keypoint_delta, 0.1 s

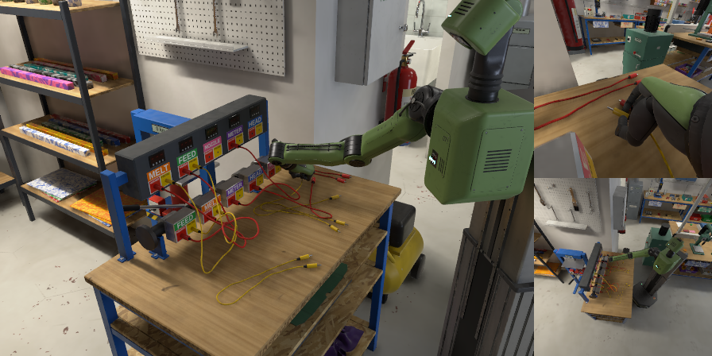R 110 827 1545, -4 88 47, 99 -2 12, 1, tips 18 35 106, 19 57 107, 7 44 63, -10 43 56. Base. Camera 855, -2 47 88, 100 3 0

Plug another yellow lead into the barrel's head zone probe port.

R500499499500501497491501497t501509496i502491495m500500500r500500500 B500500500
